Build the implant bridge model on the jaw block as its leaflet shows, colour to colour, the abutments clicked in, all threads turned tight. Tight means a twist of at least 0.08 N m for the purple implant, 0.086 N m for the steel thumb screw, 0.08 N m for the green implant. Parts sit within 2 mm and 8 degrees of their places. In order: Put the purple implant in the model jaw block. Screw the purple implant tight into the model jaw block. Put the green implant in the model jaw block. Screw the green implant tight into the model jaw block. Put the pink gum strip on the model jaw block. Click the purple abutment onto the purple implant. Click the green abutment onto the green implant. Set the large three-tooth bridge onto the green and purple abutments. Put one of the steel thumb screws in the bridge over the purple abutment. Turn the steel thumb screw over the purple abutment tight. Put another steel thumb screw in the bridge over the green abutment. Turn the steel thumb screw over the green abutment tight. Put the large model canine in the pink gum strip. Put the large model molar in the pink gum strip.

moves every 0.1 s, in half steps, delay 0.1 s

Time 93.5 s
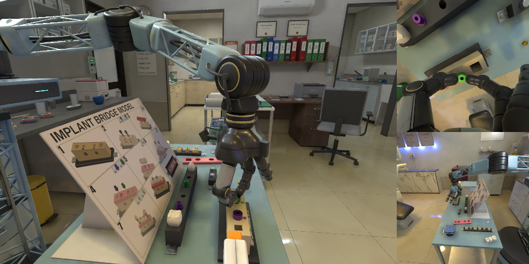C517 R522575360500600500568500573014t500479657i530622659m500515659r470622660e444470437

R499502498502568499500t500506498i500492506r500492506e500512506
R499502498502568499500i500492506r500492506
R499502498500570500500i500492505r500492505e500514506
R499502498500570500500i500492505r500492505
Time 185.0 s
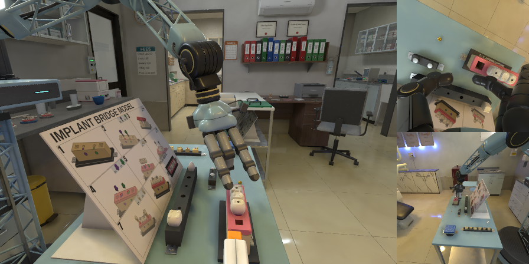C517 R515564381520598495530490405039t500468658i530624657m500530660r470624657e430430447

R495508534488430505500
R495508531490430506500
R496508530490428506500
R496510530491428508500
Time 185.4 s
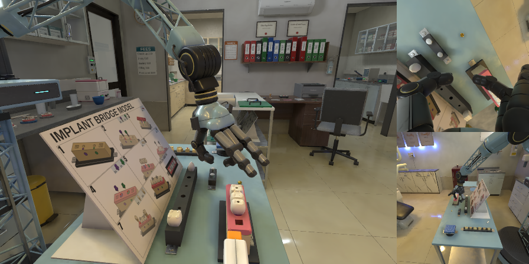C517 R514566388518598497574485435039t500468658i530624657m500530660r470624657e429427445

R495512531492428509500e502500490
R495514531493428511500
R493516532493430514500
R496516532495430512500
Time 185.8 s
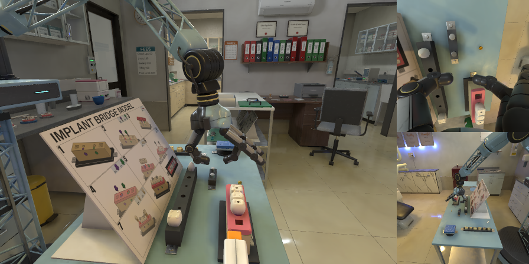C517 R513569395512599500598488485039t500468658i530624657m500530660r470624657e429426443

R496520532496430514500e510516494
R497524527496434511500e512520495
R497528527498440510500e510518494
R499526517500458506500e510518494
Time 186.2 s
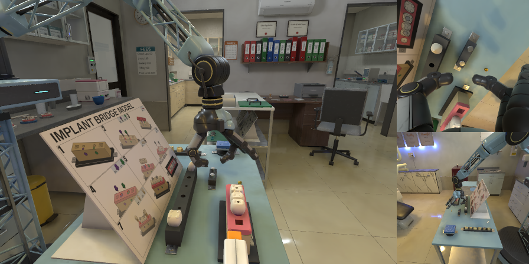C517 R512573402503600500593497536039t500468658i530624657m500530660r470624657e431429441

R498526510500476503500e509516495
R498518504500490500500
R500506500500498500500
hold
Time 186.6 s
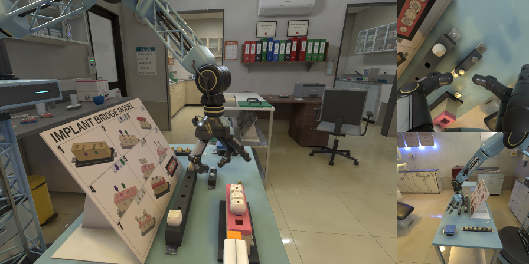C517 R511579404500600500583500556039t500468658i530624657m500530660r470624657e433432440

hold
R497510503t500501500m500499500
R495522504t500505500m500496500
R497528503m500495500
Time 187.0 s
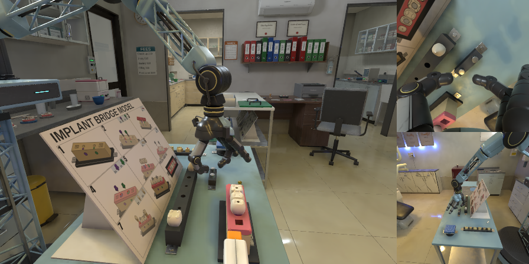C517 R511579404500600500583500556039t500468658i530624657m500530660r470624657e433432440

R500524500t500504500m500495500
R499512498t500503500m500495500
Rt500503500m500496500
Rt500503500
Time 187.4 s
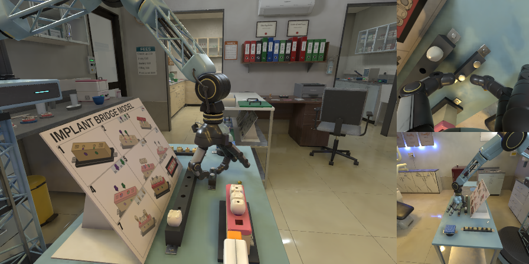C517 R511584405500600500583500556028t500473658i530624657m500524660r470624657e434435439

R500500500t500499500m500499500
Rt500500499
R500502500t500503500m500496501
Rt500505500
Rt500505500m500495500
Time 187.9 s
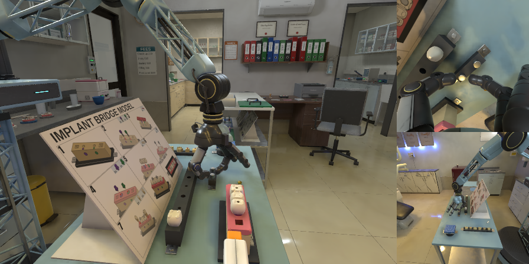C517 R511584405500600500583500556023t500475658i530624657m500521660r470624657e434435439

Rt500504500m500494500
Rt500504500m500494500
Rt500504500m500495500
Rt500501500m500499500
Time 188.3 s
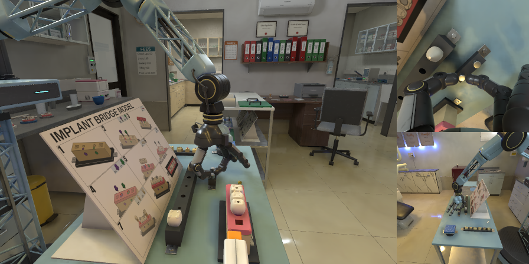C517 R511584405500600500583500556012t500480658i530624657m500514661r470624657e434435439

Rt500500499m500497498r500499501
Rt500502497i500497503m500494496r500494505
Rt500504497i500492507m500492495r500493506
Ri500491507r500492506
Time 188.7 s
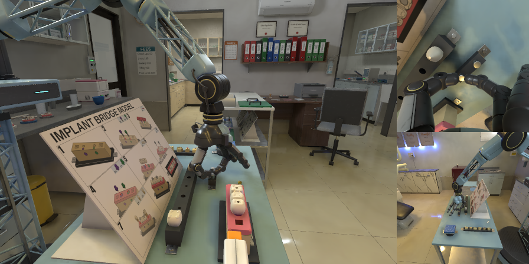C517 R511584405500600500583500556009t500480657i530623659m500512660r470621660e434435439

Rt500503500i500491507m500496499r500492506
R500500500t500503499i500496503m500496499r500492506
R500490500i500494504m500495498r500492505
R500478500t500504498m500493497r500492505
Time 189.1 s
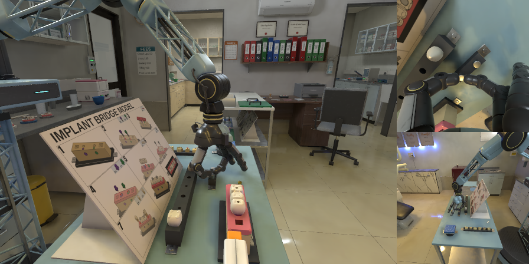C517 R511584405500600500583500556007t500481658i530613666m500512660r470612667e434435439

R500470500t500505498i500494504r500492505
R499472498i500493504r500492505
R499482498i500493504m500492497r500493504
Ri500495503
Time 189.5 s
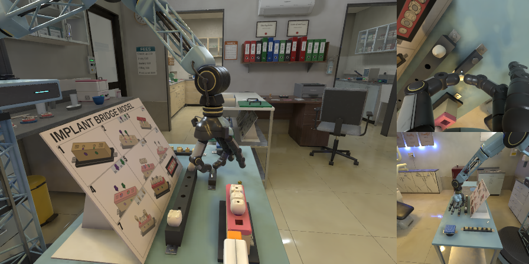C517 R511579405500600500583500556007t500481658i530605672m500512660r470602673e433432440

Ri500495503m500492496r500497501
hold
R502496499500498500500t500506497r500497501
R502478493500492497500
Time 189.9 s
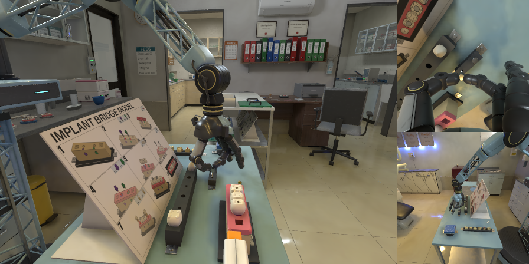C517 R511578405500600500583500556007t500481658i530600675m500511660r470597675e432431439

R501458483499484493500e484464493
R502440456496468483500
R507434431492452475500
R510440410488440476500
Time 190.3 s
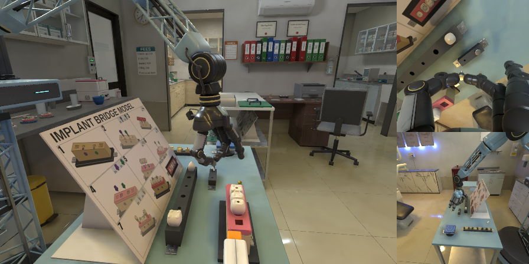C517 R512569398509600499571494570007t500481658i530599675m500511660r470596676e429423436

R513452402484434482500
R515462400484434493500
R516468399484434500500e495494420
R520474394488434510500e506514421
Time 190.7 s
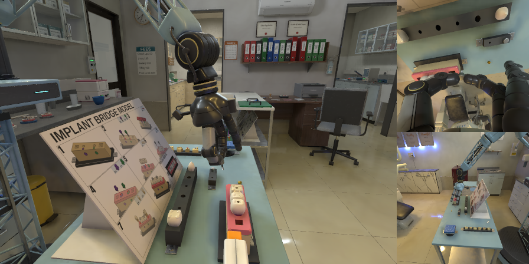C517 R515559378520598496529498596007t500481658i530599675m500511660r470596676e423412417

R520482391491434521500e518536416
R521492392497440527500
R519502402501448528500
R513510426503466519500
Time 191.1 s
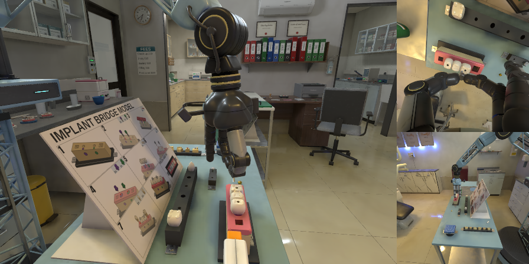C517 R519556355506600498481503598007t500481658i530599675m500511660r470596676e427419399

R508518454502482509500
R502514480
hold
hold
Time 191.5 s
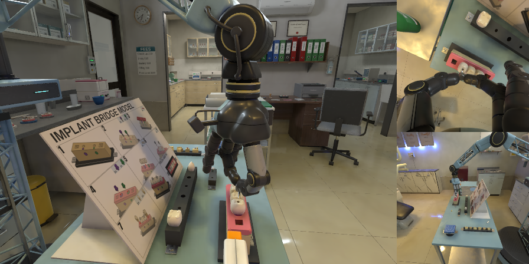C517 R520559346500600500469500595007t500481658i530599675m500511660r470596676e430430389

R500498500
hold
Re508506522
Re513510539
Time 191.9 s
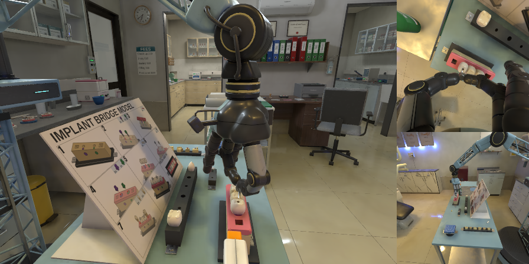C517 R520558346500600500469500595007t500481658i530599675m500511660r470596676e430430389

Re515512542
Re515514542
R500500500498498501500e515518542
Re515520539
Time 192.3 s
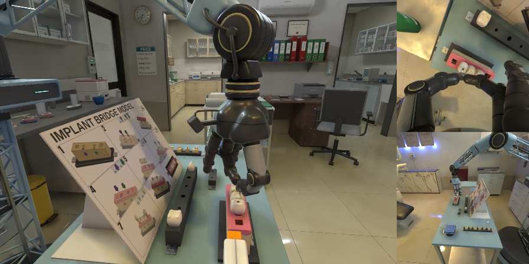C517 R520558346500600500469500595007t500481658i530599675m500511661r470596676e433432398

Re514520541
Re514522541
R498502501e514524541
Re514526541
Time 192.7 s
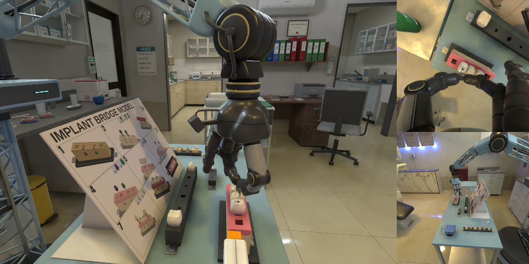C517 R520558346500600500469500595007t500481658i530599675m500511661r470596676e436436406

Re514530541
Re513532539
Re513534536
Re511534535
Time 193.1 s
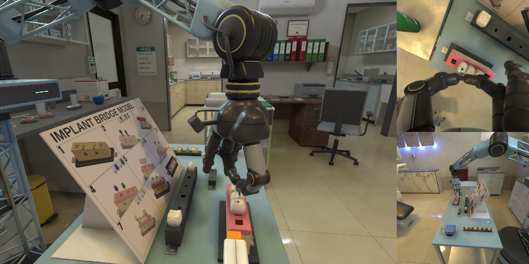C517 R520558346500600500469500595007t500481658i530599675m500511661r470596676e439442415

Re511538535
Re513544534
Re512546532
Re510546531
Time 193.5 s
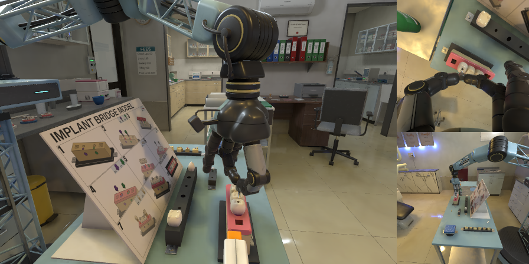C517 R520558346500600500469500595007t500481658i530599675m500511661r470596676e442451422

Re509548529
Re510548523
Re508552522
R498502501e507554523
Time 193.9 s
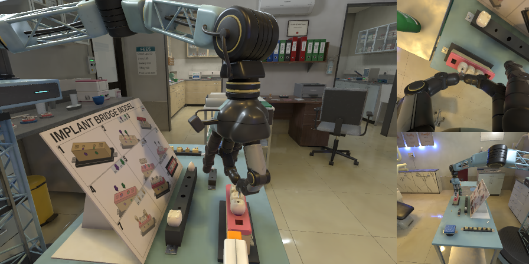C517 R520558346500600500469500595007t500481658i530599675m500511661r470596676e443461428

Re505556522
Re504558517
Re503558513
Re504560507
